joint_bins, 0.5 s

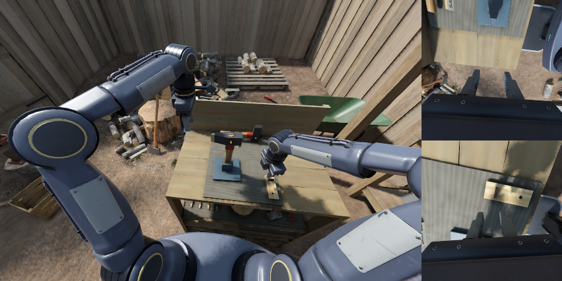R joints 7 20 18 112 -40 54 -71, 429 -210 105, 11 -8 -99, -96 -28 -9, 30. L joints -12 24 19 68 -25 99 -61, 470 140 321, 0 1 -100, -100 -3 0, 45. Torso joints 508. Base. Camera 53 9 664, 70 8 -71, 11 -99 0

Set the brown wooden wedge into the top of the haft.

150 144 115 116 148 122 135 71 128 128 128 128 128 128 128 105 128 128 128 128
